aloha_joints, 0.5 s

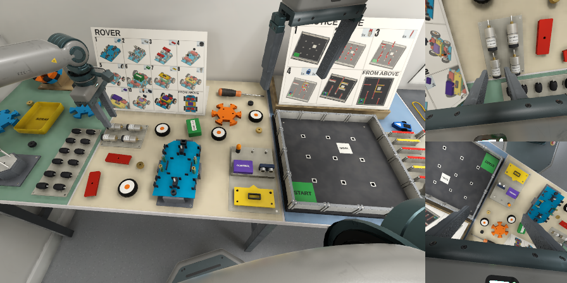R joints 125 59 -98 126 -62 98 -112, 433 -293 327, 0 0 -100, 0 100 0, 128. L joints 91 30 -103 78 -87 78 -63, 708 202 56, 0 0 -100, -94 35 0, 40. Torso joints 656. Base. Camera 127 -21 587, 57 -16 -80, -27 -96 0
[1.588, 0.517, -1.797, 1.355, -1.510, 1.360, -1.097, 0.32, 2.188, 1.026, -1.704, 2.198, -1.082, 1.703, -1.958, 1.00, 0.656, 0.000, 0.000, 0.000]

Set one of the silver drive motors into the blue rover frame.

[1.539, 0.505, -1.807, 1.333, -1.539, 1.318, -1.100, 0.32, 2.188, 1.026, -1.704, 2.198, -1.082, 1.704, -1.958, 1.00, 0.656, 0.000, 0.000, 0.000]
